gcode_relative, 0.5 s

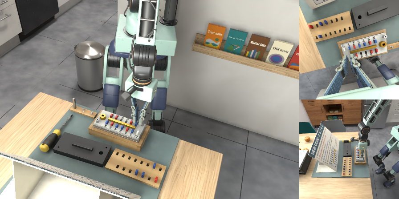R 457 12 117, 1 0 -100, -34 -94 0, 10. Base. Camera 1155 -16 864, -73 6 -68, 0 100 9

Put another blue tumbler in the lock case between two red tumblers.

G91 G1 X102.4 Y47.4 Z-7.1 A-0.1 B0.0 C0.0 S13.0
